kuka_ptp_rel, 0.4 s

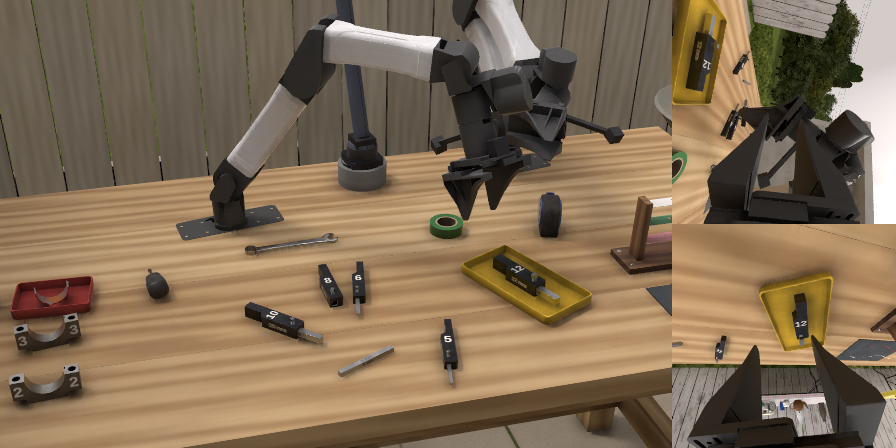R joints 50 36 59 65 105 33, 383 49 117, 42 9 -90, -24 97 -1, 60. L joints 2 -42 165 -25 44 -96, 360 195 193, 65 -75 -10, 7 -7 100, 34. Camera 1518 -643 840, -81 31 -50, 37 93 -2

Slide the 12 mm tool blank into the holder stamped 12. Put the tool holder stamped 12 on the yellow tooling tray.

END
